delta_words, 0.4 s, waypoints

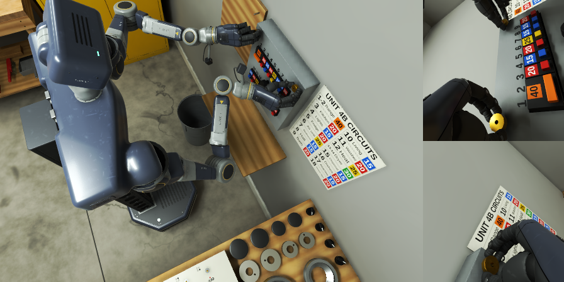R 297 655 471, 91 0 42, 42 1 -91, 19, tips 14 30 124, 24 62 125, 6 64 125, -10 43 56, -22 42 51. L 182 655 717, 91 0 42, -38 45 81, 19, tips 17 -30 124, 24 -65 125, 6 -63 125, -10 -43 56, -22 -42 51. Base. Camera 1989, 3 92 39, 100 -3 0

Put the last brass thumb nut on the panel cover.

R down 1 away 1 tipaway 10 tipleft 5 close 15t503519494i499492498m500490497r500500500l500500500 L right 1 up 2 away 1 tipaway 7 tipleft 4 close 15t498484495i499509498m500505498r500500500l501501501 B500500500
